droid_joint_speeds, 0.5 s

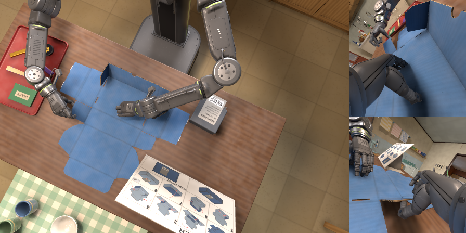R joints 53 31 -54 63 119 -44 -52, 638 -92 50, 7 59 -81, 60 62 50, 29, tips 13 11 90, 13 68 91, 5 37 62, -8 34 55, -18 32 50. L joints 75 44 -93 92 99 -43 -34, 529 106 13, 2 -2 -100, -30 95 -2, 81, tips 14 7 102, 18 -89 104, 3 -90 105, -11 -90 102, -24 -88 86. Torso joints 658. Base. Camera 607 341 1047, -12 -5 -99, -41 91 1

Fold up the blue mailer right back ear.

[0.07, -0.01, -0.09, 0.08, -0.10, 0.06, 0.16, 0.64, 0.001, 0.001, 0.002, 0.000, 0.000, 0.000, 0.000, 0.000, 0.000, 0.000, 0.000, 0.000, 0.000, 0.000, 0.000, 0.00, 0.00, 0.00, 0.00, 0.00, 0.00, 0.00, 0.00, 0.000, 0.000, 0.000, 0.000, 0.000, 0.000, 0.000, 0.000, 0.000, 0.000, 0.000, 0.000, 0.000, 0.000, 0.000, 0.000, 0.000, 0.000, 0.000]
